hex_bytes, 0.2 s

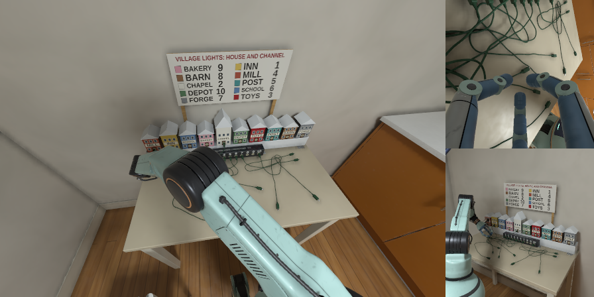R -115 599 402, 72 64 25, 59 -39 -71, 23, tips 0 -20 147, 17 9 147, -17 10 147. Base. Camera 1503, 0 71 70, 100 0 0

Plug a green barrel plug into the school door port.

79D8B899C63E75E912D4F800800800800800800800800800800800800
